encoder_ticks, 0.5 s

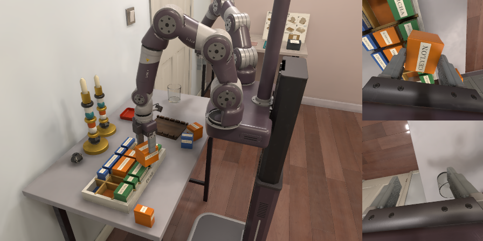R joints 51 33 23 76 0 47 -51, 354 -546 239, 0 0 -100, 0 100 0, 94. L joints 13 16 36 113 -2 15 53, 347 256 175, -1 1 -100, -90 44 1, 64. Torso joints 913. Base. Camera -69 995 813, 29 -80 -53, -94 -35 1
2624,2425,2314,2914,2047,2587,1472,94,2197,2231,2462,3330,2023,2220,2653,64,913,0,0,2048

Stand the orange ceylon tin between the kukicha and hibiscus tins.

2625,2424,2314,2915,2048,2587,1471,94,1996,2361,2392,3152,2050,2336,3100,54,913,0,0,2048
